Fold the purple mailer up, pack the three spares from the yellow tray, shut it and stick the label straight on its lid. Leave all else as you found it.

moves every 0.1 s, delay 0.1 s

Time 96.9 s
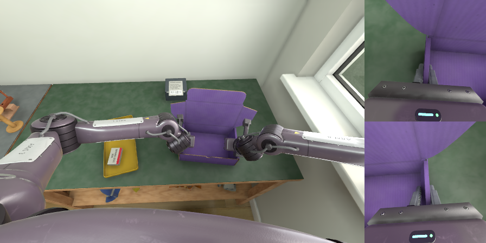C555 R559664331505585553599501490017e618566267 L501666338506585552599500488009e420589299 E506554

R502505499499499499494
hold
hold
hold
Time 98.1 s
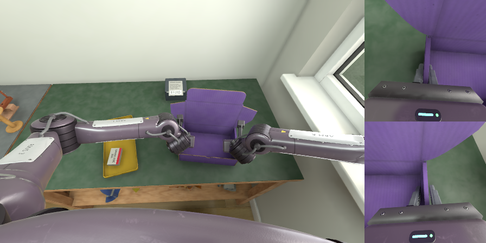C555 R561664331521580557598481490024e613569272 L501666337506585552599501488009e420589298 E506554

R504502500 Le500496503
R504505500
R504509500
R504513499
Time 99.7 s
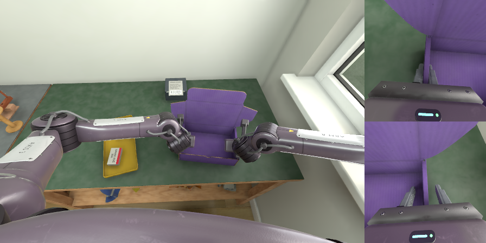C555 R560662329511584553599494489058e617566268 L501666338506585552599501487009e421588299 E506554

R502460482499499503500
R509467487501494501500
R515480492503488503500
R519488495505485504500
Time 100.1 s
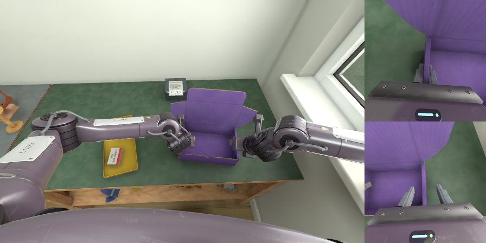C555 R561647322502586551600502493058e625559256 L502666338506585552599501487009e421588299 E506554

R520491497506484504500
R520492499505483504500
R519493501505483504500
R518493505506483504500
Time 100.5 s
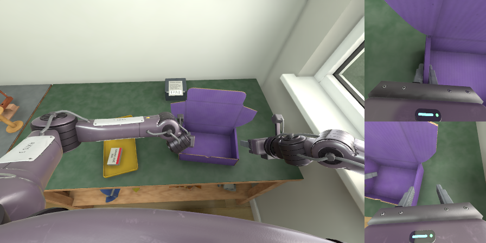C555 R570643321483582555598508518058e631556233 L501666338506585552599501487009e420588299 E506554

R517493509506483504500
R513495514505484504500
R509496518505484504500
R505496521505483504500
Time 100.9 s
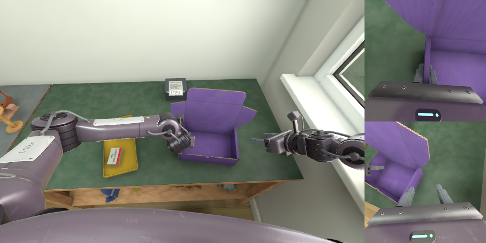C555 R577640325464575555590511543058e631554225 L501666338506585552599501487009e420588299 E506554

R503497521505484504500
R502497521506484504500
R503497521506484504500
R503497521505484504500
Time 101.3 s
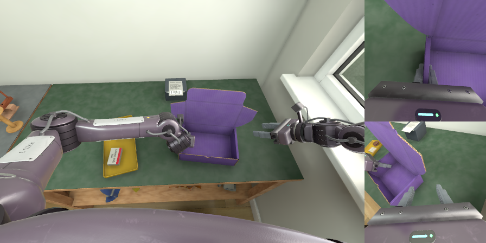C555 R580639334446568550575512565058e631556233 L501666338506585552599501487009e420588299 E506554

R503497521505484504500e494502534
R502497521505484504500e491501536
R502496521505483504500
R499497521505483504500
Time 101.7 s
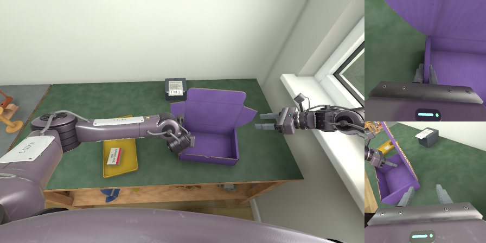C555 R582637343431560540556510582058e628557246 L501666338506585552599501487009e420588299 E506554

R495498520505484504500
R489498518505485504500
R485499515505484504500
R482500512506484504500
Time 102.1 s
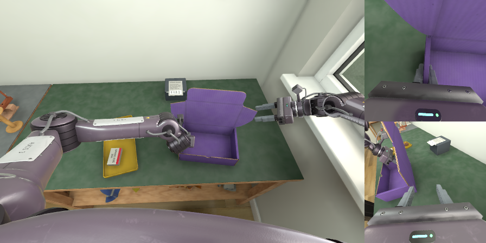C555 R580636352419553525532506594058e620559263 L501666337506585552599501487009e420588299 E506554

R481499507505485504500
R485501486503491502500
R490502466
R493503462
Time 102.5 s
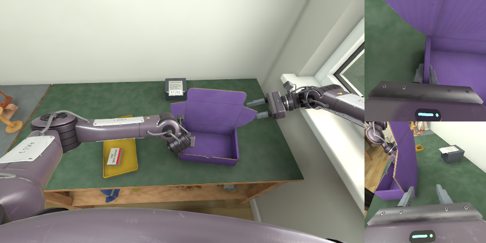C555 R573637353412547510512500599058e614561272 L501666337506585552599501487009e421588298 E506554

R490504469
R484504477
R480504484 L498505500
R477504491
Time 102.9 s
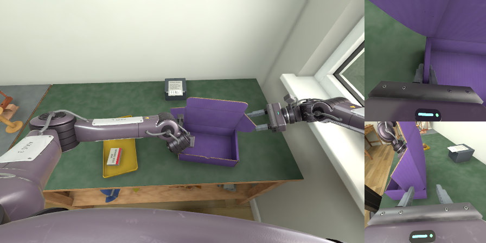C555 R568639340413547511512499599058e621559262 L501666337507585552599501485009e419588299 E506554

R474503498
R471503507
R469503513500500500500e489506518
R471501516e487504518
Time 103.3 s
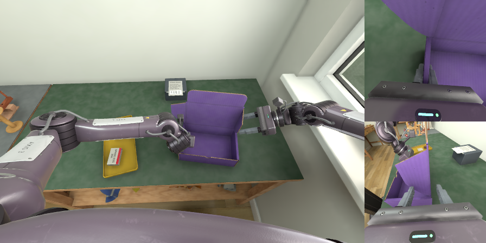C555 R558640339412547510512500599058e620561263 L501666338506585552599501486009e420588299 E506554

R477500517
R485500514
R493500510
R497500505
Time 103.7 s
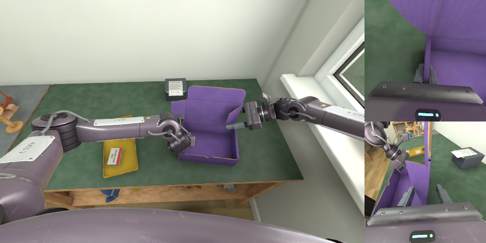C555 R548641346412547510511500599058e616563269 L501667338506585552599501487009e421588299 E506554

hold
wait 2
R499500500500500500460
R499500500500500500460
R499499499500500500460
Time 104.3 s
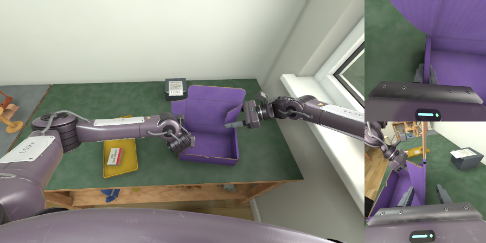C555 R548641347412547510512500599058e615564270 L501667338506585552599501487009e421588299 E506554

hold
R500500500500500500461
hold
hold
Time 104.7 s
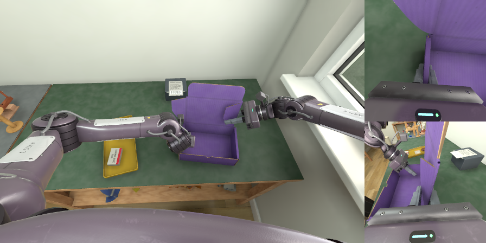C555 R548641347412547510511500599019e615564270 L501667338506585552599501487009e421588299 E506554

R500499500
hold
hold
hold
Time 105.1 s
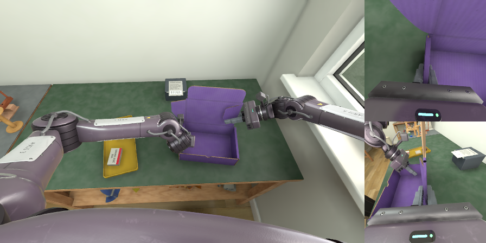C555 R547641347412547509511501599010e615564271 L501667338506585552599501487009e421588299 E506554

hold
R500499501
R500499499
R499499497
R499499496
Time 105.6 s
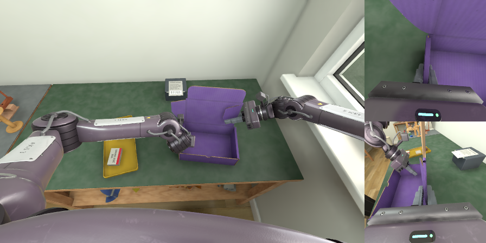C555 R547641346412547509510501599009e615563270 L501667338505585552599501488009e421589299 E506554

R499499497
R499499498
hold
hold
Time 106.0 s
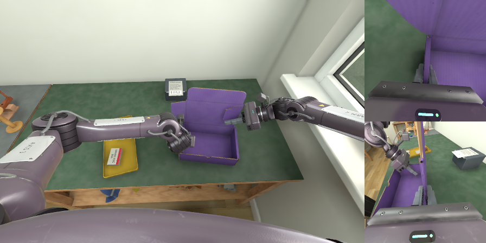C555 R547641345412547510511500599009e616563269 L501667338506585552599501487009e421588299 E506554

hold
hold
hold
R499498499
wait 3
L499499499500500500500
hold
hold
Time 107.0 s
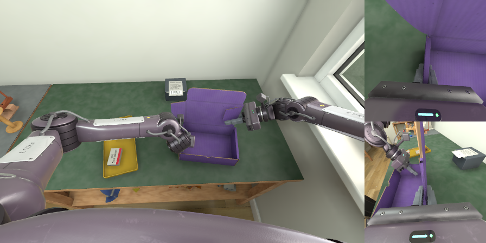C555 R547641345412547510511500599009e616563268 L501666337506586551599501487009e421588298 E506554

hold
R498499498500501500540 L499500499501500500540
R498499497500501500540 L499500499500500500540
R498499498500500500540 L499500499500500500540
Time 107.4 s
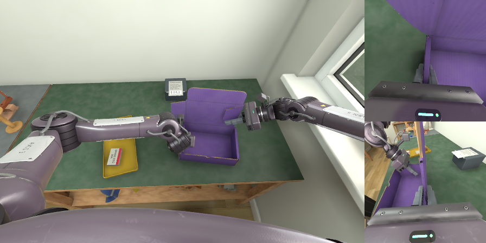C555 R547641345412547510512500599009e616563268 L501666337506585552599501487009e420588298 E506554

R498499499500500500540 L500500500501500500540
R499500498500500500540 L500500500501500500540
R499500496500500500540 L499501499500500500530
R499500495500501500540
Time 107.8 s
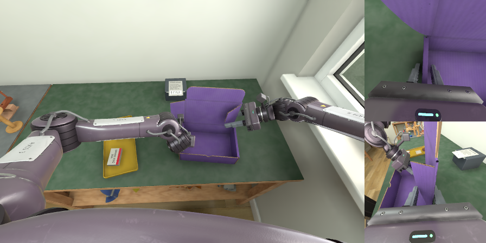C555 R547641344412547510511500599043e617563268 L501666338506585552599501487035e421588298 E506554

R499499493500501500540
R499499491500500500540
R502499490501500500534
R512499489
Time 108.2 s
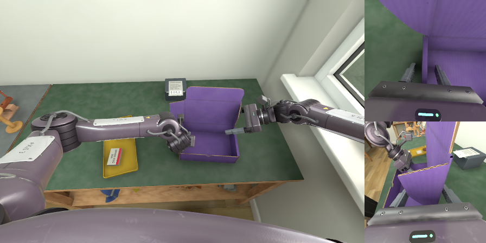C555 R547641341412547510512500599091e618563266 L501666337506586551599501487050e420588298 E506554

R523499490 L499500499
R535497493
R540495495
R526496497
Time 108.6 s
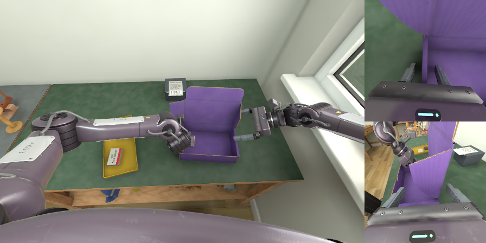C555 R557641338412547511512500599110e621561261 L501666337506586551599501487050e421588298 E506554

R507498499
hold
hold
R511499496 L499495497495497500538
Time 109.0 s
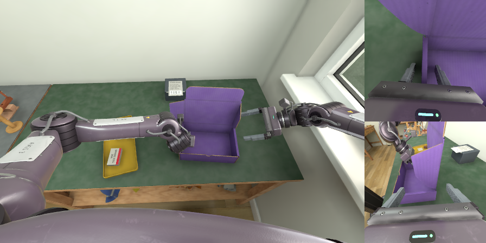C555 R564640337412547511512500599110e622560260 L501666337506586551599501487050e420588298 E506554

R523499492500499499500 L500490494488495501500
R525499491499499496500 L500487492485500502500
R519498491499500491500 L499488491485506503500e512492509
R512498490499499487500 L498488492485508504500e512482514
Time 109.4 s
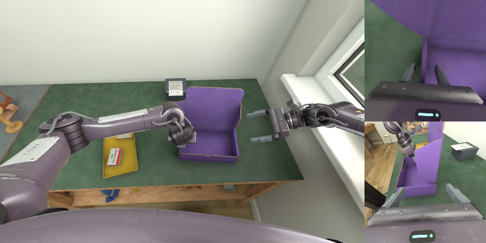C555 R572640335413549510511500599110e623558258 L501663335503592538599501489050e424590298 E506554

R509498490499499484500 L498487492485509504500e512476516
R509499491499499483500 L497486493486511503500e510474515
R509499491498498483500e500489500 L498485494488513503500e508476512
R508498491498498483500e500493500 L498484494491514503500e507475511
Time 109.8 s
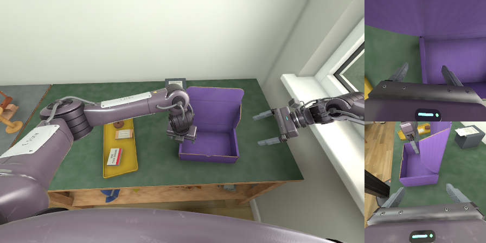C555 R577639331426567508510499599110e625550255 L501658332502599516597502474088e428581304 E506554

R509498490498499483500e500494500 L497484494493516502500e504474510
R509498490498499483500e499495501 L494484494494517501500e501476507
R508498490499498484500 L489485494494517501500e497476505
R504499494499499490500 L474487492496517501500e484472502
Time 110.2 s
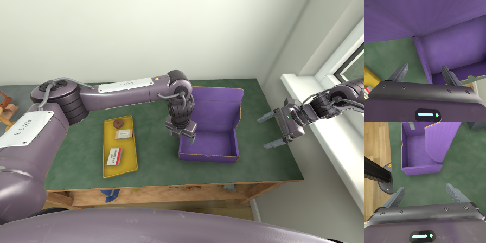C555 R581639327446584505509500600110e625547253 L499651330501600504588501452088e429570308 E506554

R500499498 L460490489498517501500e470467497
L451494488499518500500e462466491
L448496489500518500500e460468486
L447497488500518500500e460480480
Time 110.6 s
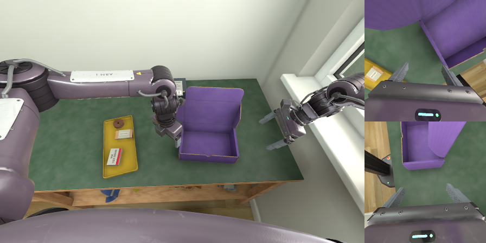C555 R583639326454589503508500600110e625546254 L484647326500600500571500430088e417556307 E506554

L448497488500518500500e460489476
L448498489499517500500
L448497490500517500500
L448498489500518500500
